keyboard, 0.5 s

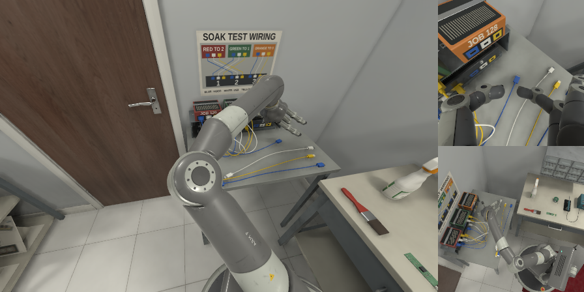R 293 403 632, 44 77 46, 78 -8 -62, 21, tips 0 -24 158, 30 121 160, 0 21 160, -30 121 160. Base. Head 17 41. Camera 559, 1 67 74, 100 -1 0

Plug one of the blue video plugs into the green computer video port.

> d36 f70 w6 e17 l1 x1 index 0 -1 1
